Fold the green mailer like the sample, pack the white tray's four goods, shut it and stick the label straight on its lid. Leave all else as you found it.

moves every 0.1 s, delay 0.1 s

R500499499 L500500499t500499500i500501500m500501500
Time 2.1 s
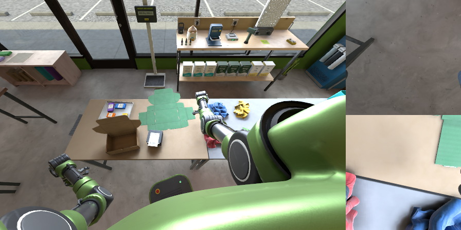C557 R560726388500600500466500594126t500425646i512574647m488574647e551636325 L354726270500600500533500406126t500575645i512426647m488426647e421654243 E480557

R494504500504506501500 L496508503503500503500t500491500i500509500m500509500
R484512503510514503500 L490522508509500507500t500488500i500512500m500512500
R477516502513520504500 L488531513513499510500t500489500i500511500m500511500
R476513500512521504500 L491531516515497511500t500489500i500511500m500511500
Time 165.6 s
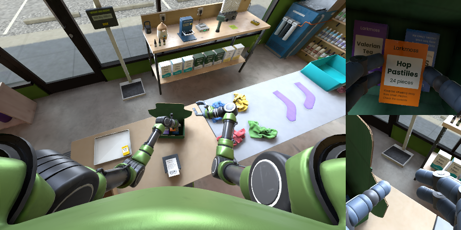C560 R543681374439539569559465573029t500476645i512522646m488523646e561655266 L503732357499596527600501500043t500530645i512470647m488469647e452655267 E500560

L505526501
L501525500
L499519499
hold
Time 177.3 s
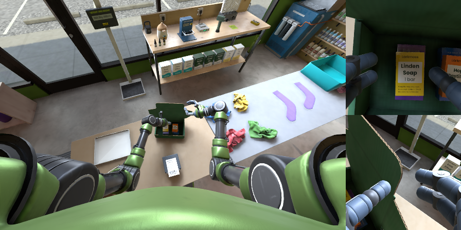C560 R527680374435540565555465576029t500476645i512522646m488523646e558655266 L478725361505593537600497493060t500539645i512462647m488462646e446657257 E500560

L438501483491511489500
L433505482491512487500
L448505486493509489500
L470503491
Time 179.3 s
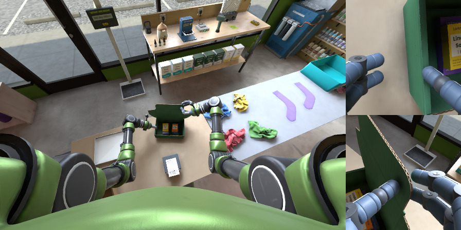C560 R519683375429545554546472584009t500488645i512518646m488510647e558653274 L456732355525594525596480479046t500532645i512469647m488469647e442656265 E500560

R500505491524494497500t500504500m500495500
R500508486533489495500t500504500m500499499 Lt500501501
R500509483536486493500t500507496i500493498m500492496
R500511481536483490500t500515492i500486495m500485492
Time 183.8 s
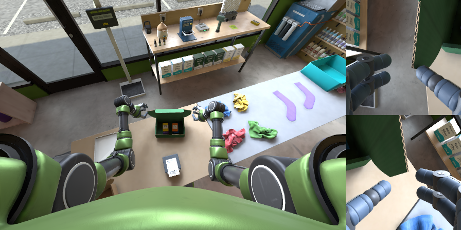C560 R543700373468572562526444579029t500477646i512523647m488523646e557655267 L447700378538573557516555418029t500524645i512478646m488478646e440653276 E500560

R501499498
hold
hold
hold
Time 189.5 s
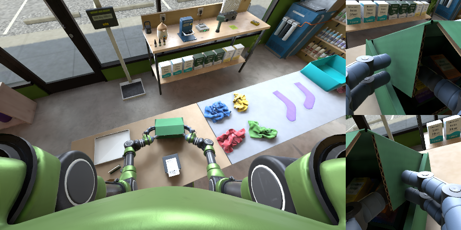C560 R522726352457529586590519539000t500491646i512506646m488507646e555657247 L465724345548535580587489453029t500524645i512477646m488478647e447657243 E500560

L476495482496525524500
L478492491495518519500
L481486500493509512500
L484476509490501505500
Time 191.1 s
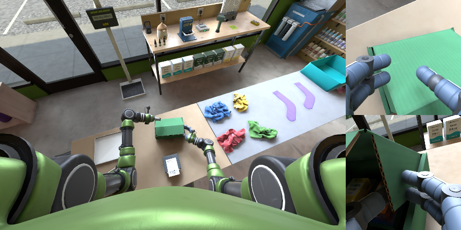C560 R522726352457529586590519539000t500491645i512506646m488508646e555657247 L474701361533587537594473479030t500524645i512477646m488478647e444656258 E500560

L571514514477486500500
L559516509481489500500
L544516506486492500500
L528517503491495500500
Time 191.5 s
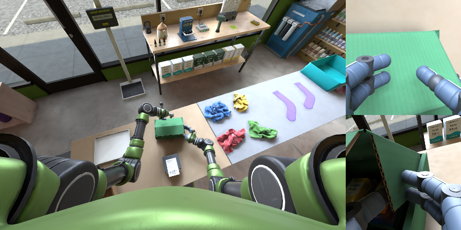C560 R522726352457529586590519539000t500491645i512506646m488508646e555657246 L494706365529594520596471499030t500524645i512477646m488478647e448655268 E500560

L515519501495497500500
L506518500
hold
hold
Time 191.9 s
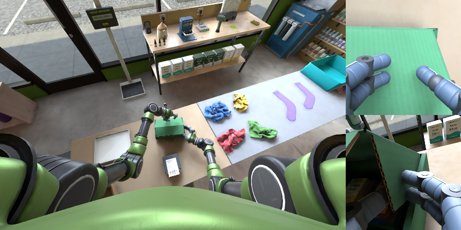C560 R522726352457529586590519539000t500491645i512506646m488508646e555657246 L498711365528595516596471503030t500524645i512477646m488478647e449654271 E500560

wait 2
Rt500514493i500494498m500492497
Rt500505498i500498499m500497499
Rt500499500i500501500m500501500
Rt500498500i500502500m500502500
Rt500497500i500503500m500503500
Rt500496499i500505500m500504500
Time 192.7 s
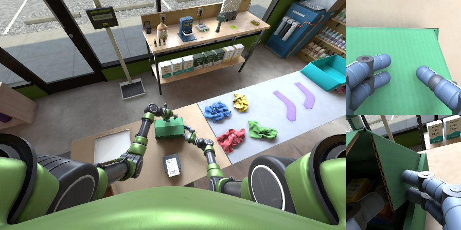C560 R522726352457529586590519539003t500489646i512508646m488510646e555657246 L498712365528595516596471502030t500524645i512477646m488478647e449654271 E500560

Rt500488499i500513500m500514500
Rt500489500i500513500m500513501
Rm500509501 L500500498
hold
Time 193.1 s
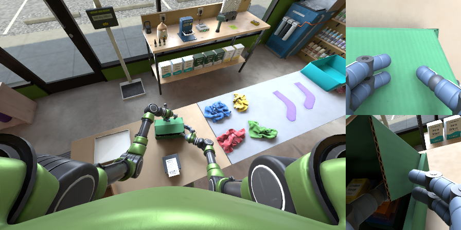C560 R522726352457529585590520539021t500480645i512517646m488520646e555657246 L498712365528595516596471502029t500524645i512477646m488478647e449654271 E500560

Lm500499500
hold
R501499497500499500500
R504496489499493496500
R509493479498487491500
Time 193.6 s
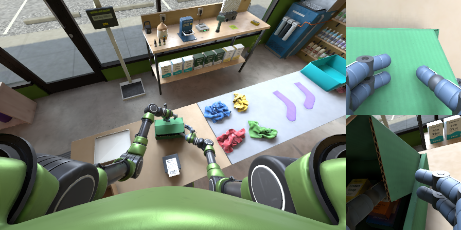C560 R522726352456529585590520539028t500477646i512522646m488523647e555657246 L498712365528595516596471502029t500524645i512477646m488478646e449654271 E500560

R516492474497479483500
R522492475497474477500
R525492480496474476500 Lm500498501
R525491483495479479500
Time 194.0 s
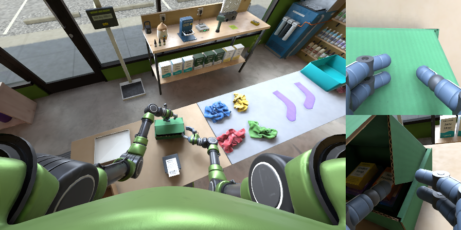C560 R527724344445539573581506558029t500477646i512522646m488523647e554657243 L498712365528595516596471502029t500524645i512477646m488478646e449654271 E500560

R521484484490489487500
R514476482485498495500
R506468480480506502500
R498464479477510505500
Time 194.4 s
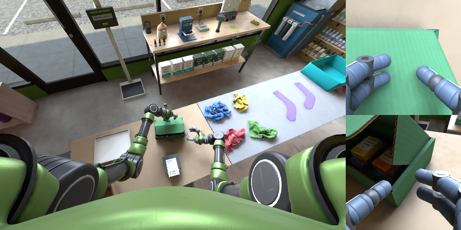C560 R533719339443555561574502567029t500477646i512522646m488523647e552656239 L498712365528595516596471502030t500524645i512477646m488477647e449654271 E500560

R488465480474512507500
R480466482472513507500
R470470487471514508500
R461473490469515508500
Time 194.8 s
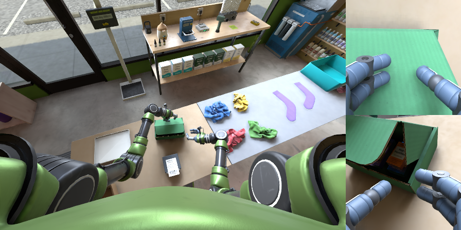C560 R530709333446567551581525553029t500477646i512522646m488523647e551655233 L498712365528595516596471502030t500524645i512477646m488477647e449654271 E500560

R451478495468516508500
R444482499467516509500
R440488503469516509500
R439493507471515508500
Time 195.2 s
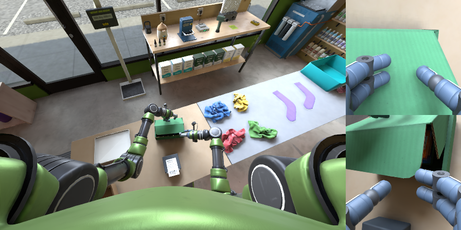C560 R515702331448578534585546526029t500477646i512522646m488523647e555655232 L498712365528595516596471502030t500524645i512477646m488477647e449654271 E500560

R446499507476512507500
R457502507482509506500
R473503504489506504500
R486502502 Lm500499500
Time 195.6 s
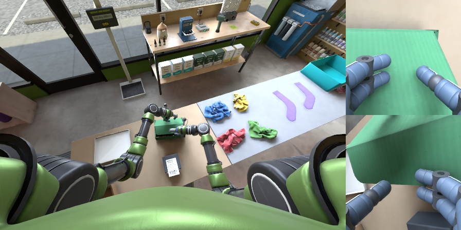C560 R499702333446581520583555502029t500477646i512522646m488523647e557656238 L498712365528595516596471502030t500524645i512477646m488477647e449654271 E500560

Ri500501501m500499500 Lm500501500
hold
Rm500498500
Rm500497500
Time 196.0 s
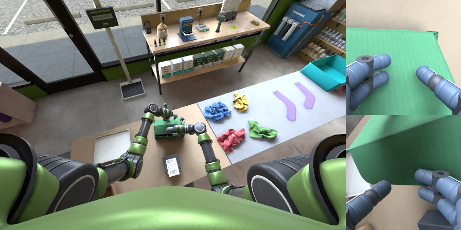C560 R496702334445581519583556498029t500477646i512522646m488524647e557656238 L498712365528595517596471502030t500524645i512477646m488476647e449654271 E500560

R498501499500498500500i500502501m500497499
R496503499501496500500m500496499 L500500499m500502499
R495503498501494500500 L496503502500498500500
R496503498m500499500 L490507508500496500500
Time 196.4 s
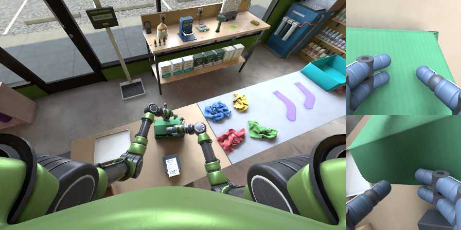C560 R496702334445581519583556499029t500477646i512522647m488523647e557656239 L498712365528595517596471502030t500524645i512477646m488477647e449654271 E500560

L487512514500494500500
R499501499i500502500m500501500 L489517519
R499504500 L493520520m500499500
R499509502501501500500 L496522521
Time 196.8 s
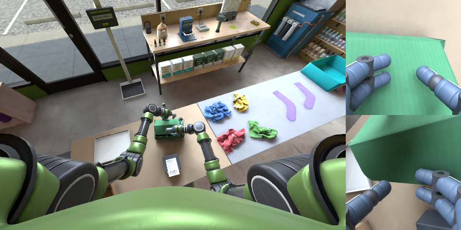C560 R495703333444581517583556503028t500477646i512522647m488522647e557657240 L494716370527595518595471507029t500524645i512477646m488478646e449653276 E500560

R499515504 L498520517500500500500
R499518504 L499514511
R500520504501501500500 L500508503
R500520503502501500500 L500505498m500499501
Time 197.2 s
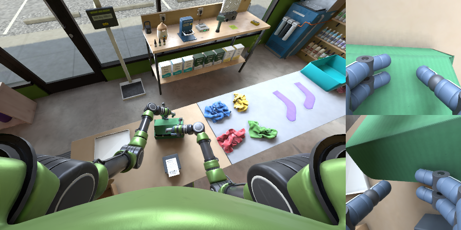C560 R495708335444581518583556503028t500477646i512522646m488522647e557657242 L494722375528595517595471507029t500524645i512477646m488478646e450651282 E500560

R499520504 L500503496501500500500
R499519506502501501500 L500503496
R499518508i500503501 L500503496
R499518510501501500500i500503501 L500503496m500498502
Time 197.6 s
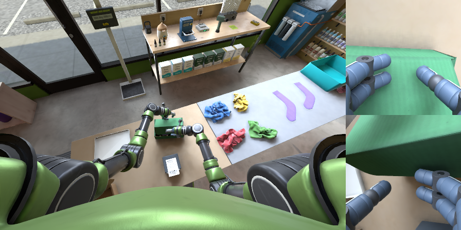C560 R495714336444581520583556503028t500477646i512522646m488522647e556657244 L494723375527594518595471507029t500524645i512477646m488479646e450651282 E500560

R499515509501501500500
Lm500497502
hold
Lm500496501
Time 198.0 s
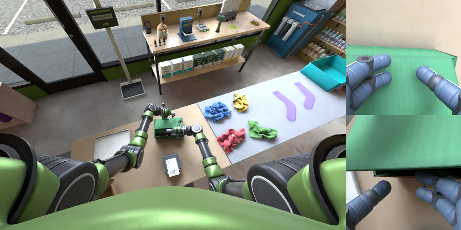C560 R494718338444580521582557503028t500477646i512522646m488522647e556657246 L494723375527594518595471507029t500524645i512477646m488479647e449651281 E500560

Ri500504502
hold
R500501500 Lm500495501
R500508499 L501504497501500500500
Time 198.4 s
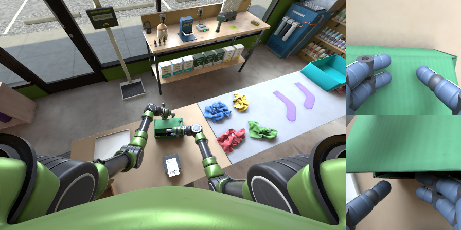C560 R494718339444580521582557503028t500477646i512522647m488522647e556657247 L494723375527594519595471507029t500524645i512477646m488479647e449651281 E500560

R500516498 L501506497
R500522497i500504501 L501507496
R500523495 L501508495501499500500m500495502
R500516492 L501508495m500494502
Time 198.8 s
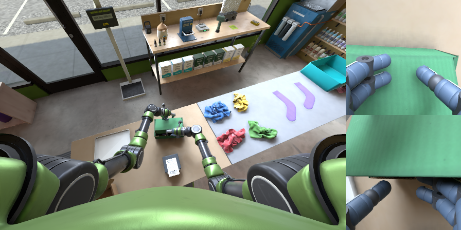C560 R494723338444580521582557503029t500477646i512523647m488522647e555657248 L494724375527594520595471507029t500524645i512477646m488479646e450651281 E500560

R501507489500500500500 L501507495
R501497486i500502500 L501507494501500500500m500493502
R501491483499500500500i500501500 L501508492
R502481481499499500500i500500499 L501509491m500492503
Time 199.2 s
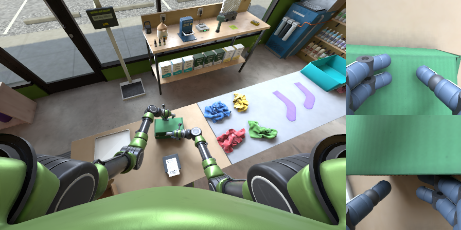C560 R495726334444580521583556502030t500477646i512526648m488522647e556657245 L494725374527594521596471507028t500524645i512477646m488480645e450652279 E500560

R502475480i500498499 L501510491501500500500m500491503
R501478485i500497499 L501510491m500490504
R500486491 L501510491501499500500
L500508493501499499500m500490503
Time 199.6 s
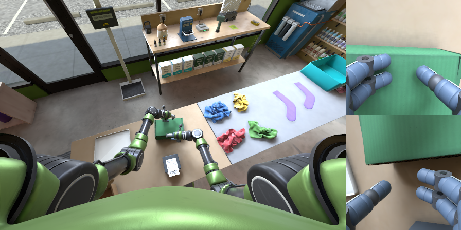C560 R495719329444581520583556503029t500477646i512524647m488522647e557656238 L494727372527594522596471507029t500524645i512477646m488479646e449652278 E500560

L500507495m500490503
Lm500489503
Lm500488504
Lm500487504
